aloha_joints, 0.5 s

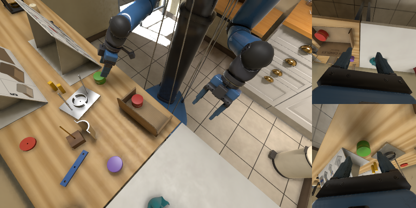R joints -3 -31 127 -21 -81 57, 299 -281 99, 25 -33 -91, 80 61 0, 75. L joints 6 -28 142 12 -92 -26, 333 198 194, 39 -16 -91, 38 93 0, 70. Torso joints 774. Base. Camera 654 86 634, -49 -11 -87, -43 89 13
[0.107, -0.493, 2.483, 0.203, -1.597, -0.447, 0.75, -0.057, -0.548, 2.212, -0.359, -1.421, 0.987, 0.80, 0.774, 0.000, 0.000, 0.000]

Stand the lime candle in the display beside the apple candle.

[0.106, -0.491, 2.481, 0.203, -1.598, -0.446, 0.75, 0.035, -0.509, 2.082, -0.349, -1.303, 0.937, 0.80, 0.774, 0.000, 0.000, 0.000]
